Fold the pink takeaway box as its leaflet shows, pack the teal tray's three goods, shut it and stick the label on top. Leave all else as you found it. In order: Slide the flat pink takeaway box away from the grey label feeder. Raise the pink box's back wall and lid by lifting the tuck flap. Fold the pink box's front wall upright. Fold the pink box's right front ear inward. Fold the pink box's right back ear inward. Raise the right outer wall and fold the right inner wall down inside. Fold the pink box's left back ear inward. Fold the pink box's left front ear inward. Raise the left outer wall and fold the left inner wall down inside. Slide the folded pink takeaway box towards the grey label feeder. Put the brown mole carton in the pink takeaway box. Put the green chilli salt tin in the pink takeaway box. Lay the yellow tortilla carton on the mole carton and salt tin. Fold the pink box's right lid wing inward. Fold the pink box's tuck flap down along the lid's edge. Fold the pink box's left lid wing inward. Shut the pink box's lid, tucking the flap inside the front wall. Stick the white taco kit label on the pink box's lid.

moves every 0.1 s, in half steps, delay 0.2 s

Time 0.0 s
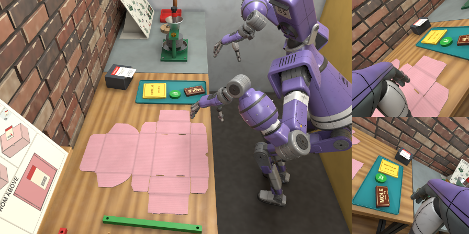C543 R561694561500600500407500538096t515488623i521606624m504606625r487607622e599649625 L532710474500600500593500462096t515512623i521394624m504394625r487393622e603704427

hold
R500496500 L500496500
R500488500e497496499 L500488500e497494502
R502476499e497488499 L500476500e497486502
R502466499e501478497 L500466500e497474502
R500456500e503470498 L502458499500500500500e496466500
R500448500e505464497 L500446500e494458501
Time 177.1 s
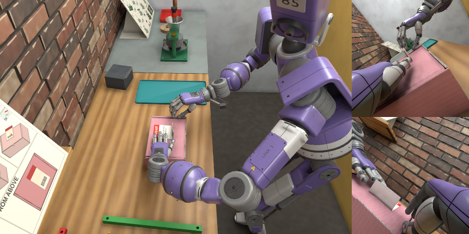C543 R499720486440578481425438477015t515534623i521564626m504563625r487564622e597691556 L486734440498594534503534406025t555396574i526362603m504352607r482359602e541675361

Rt497471502 L527490514i500494494m500495495r500496496
Rt497470502 L521492504m501494493
L518496499i500497497m501495495
Rt497469502 L518500499
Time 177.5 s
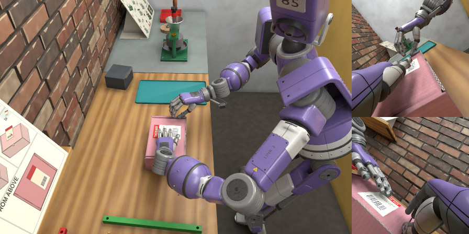C543 R499720485440578481426437477016t515533624i521564626m504563625r487564622e597691556 L491731442498595532503533406028t555396575i527357598m504349605r482356598e543673358

L519502500m500499499
Rt497469501 L517504501
L516508500i500500499
Rt497469501 L516512500
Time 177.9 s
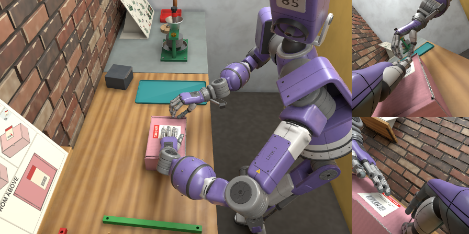C543 R499719485440578481426437477016t515532624i521564626m504563625r487564622e597691556 L495731442498595533504533406030t555396574i527356597m505347602r482355598e545673356

L514514501i500500499
L512514500
L507518500
L503522501e500504504
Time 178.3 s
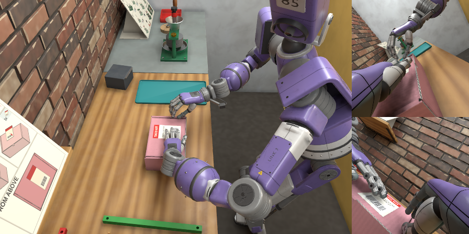C543 R499719485440578481426437477016t515532624i521564626m504563625r487564622e597691556 L498734442498595533503533406030t555396574i527357596m505347602r482355598e547674355

L501524502
L501520502
L501516502r501501500
Li500500501m500503503r501502502
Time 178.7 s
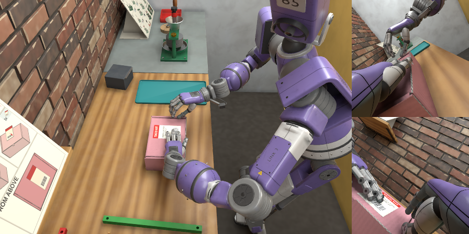C543 R499719485440578481426437477017t515532624i521564626m504563625r487564622e597691556 L499737442498594534503534406031t555396574i527356595m505344599r482353596e547675356

Li500500501m500503504
Li500502502
L503508493
L508510474492500498500i500503503m500505506r501504504
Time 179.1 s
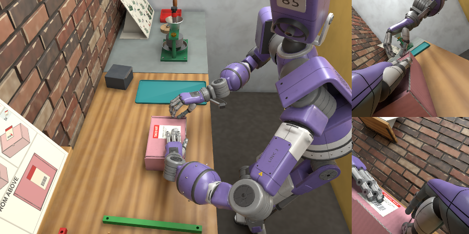C543 R499719485440578481426437477017t515532624i521564626m504563625r487564622e597691556 L499738442498594535503535406032t555396574i527355595m504344599r482353595e548676356

L513512471i500502503m500505506r501504505
Rt497469501 L512512497r501504505
L508512528i501503504m501506507
L506512545i501504505m501508509r501505506
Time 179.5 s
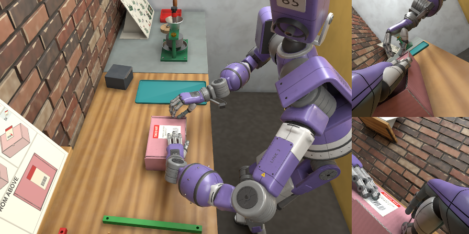C543 R499719486440578481426437477016t516532623i521564626m504563625r487564622e597691556 L500738439498594534504534406033t555396574i526355594m503343598r482353594e549675354

L508512551m501507508r501506506
L509514553m501508508r501506506
L499514545m501508508r501505506e466498530
Rt498469502 L478512530m501507508r500505506
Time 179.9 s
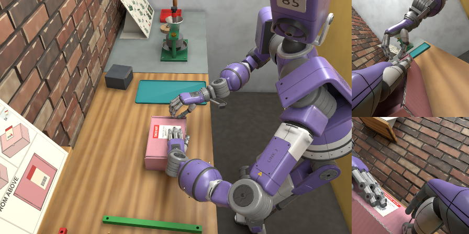C543 R499720485440578481426437477017t515532623i521564626m504563625r487564622e597691556 L501737449498594535504535407031t555396574i527356597m504346600r483355596e547678358

L458512516m501507508
L448512506m499507508
L443510502i498502502m497507508
Rt497468503 L442510500r497505506
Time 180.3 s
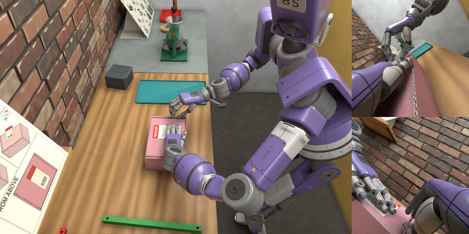C543 R499720486440578481426437477017t516532623i521564626m504563625r487564622e597691556 L494737453498593535502535407030t555396574i528356597m510346601r485355597e542678364

L448510499m495508508r496505506
Rt497468502 L467512499i498502503m495507508r495505506
Lm494508508
Li498502502r496507507
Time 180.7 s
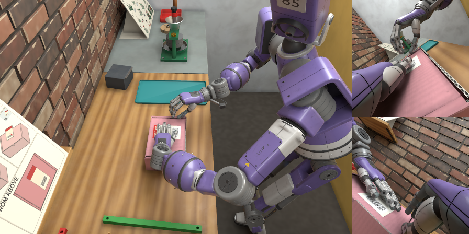C543 R499719486440578481426437477017t515532625i521564626m504563625r487564622e597691556 L487737453498594535501535406030t555396574i527356597m510346601r484355598e538679369

Li497505505m493508508r496509508
L486514497i498504504m492507508r496508507
Rt497467500 L475516494i498502501m492507507r495504503
L473514490m491507507
